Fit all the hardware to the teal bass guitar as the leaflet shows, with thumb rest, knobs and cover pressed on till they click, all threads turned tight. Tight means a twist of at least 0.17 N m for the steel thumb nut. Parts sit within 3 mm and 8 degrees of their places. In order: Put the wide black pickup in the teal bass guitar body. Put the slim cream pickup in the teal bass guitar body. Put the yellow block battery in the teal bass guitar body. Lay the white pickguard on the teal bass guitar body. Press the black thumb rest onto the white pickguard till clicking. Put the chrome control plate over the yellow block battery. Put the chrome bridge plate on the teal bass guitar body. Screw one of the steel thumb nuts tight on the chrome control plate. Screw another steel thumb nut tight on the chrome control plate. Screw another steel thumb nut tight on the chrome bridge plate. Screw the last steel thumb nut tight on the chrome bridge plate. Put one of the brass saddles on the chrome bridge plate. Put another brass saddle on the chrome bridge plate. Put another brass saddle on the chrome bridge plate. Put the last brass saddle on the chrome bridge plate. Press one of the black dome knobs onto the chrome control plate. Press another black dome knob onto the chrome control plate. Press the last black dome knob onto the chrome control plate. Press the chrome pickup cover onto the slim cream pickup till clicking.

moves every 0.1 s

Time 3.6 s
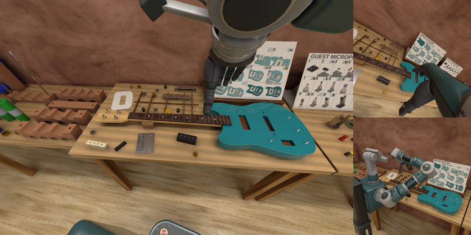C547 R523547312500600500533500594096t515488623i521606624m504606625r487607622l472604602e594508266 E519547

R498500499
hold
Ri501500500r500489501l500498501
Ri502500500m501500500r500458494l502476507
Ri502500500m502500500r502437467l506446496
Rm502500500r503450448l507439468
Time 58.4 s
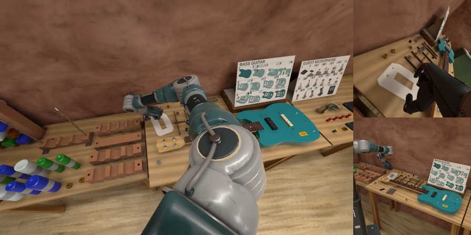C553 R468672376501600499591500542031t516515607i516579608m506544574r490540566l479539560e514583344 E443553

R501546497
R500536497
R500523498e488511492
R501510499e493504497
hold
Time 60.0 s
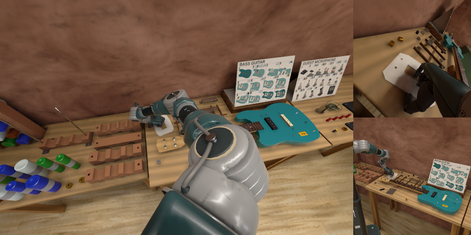C553 R469692378501600500591499542031t516516607i516579608m506544574r490540566l479539560e504595338 E443553

Rt501505499i501494500
Rt501510499i501489500
Rt500504499i500496499m500500499l500500499
Rt500503499i500497499m500500497r500500498l500500498
Rr500500497
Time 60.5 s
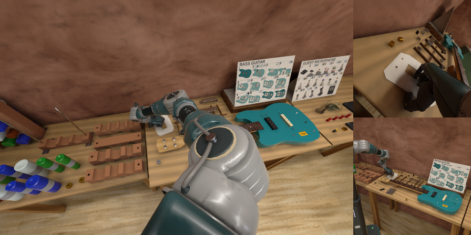C553 R469692378501600500591499542025t516519606i516574607m506544574r490540566l478539559e504595337 E443553

Rt500504500m500500497l501501498
Rr500501498
hold
hold
R500497497
R500493497
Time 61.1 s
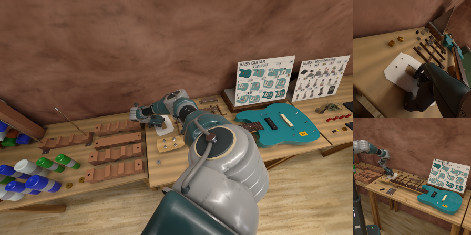C553 R469692377501600500591499542024t516520607i516574607m506544570r490541562l479540557e505595337 E443553

R500489499
R501485499t501504499i501495499m500500499r500500499l500500499
R500476499
R500468499t501506498i501494498m500500498r500500498l500500498
R501460499500501500500t500507498i501493498m500500498e514479512
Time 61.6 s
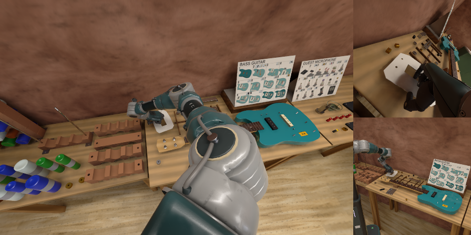C553 R469680377501600500591499542024t517520607i517574608m506544569r490541561l479540555e510590341 E443553

R500455498i501492498m500500498r500501498l500500498e514476512
R500454498t500508498m500500498e513477511
R500457498t500509498i501491497r500501498
R500465499
R500475499t500510497i501489496m500501498l500501499
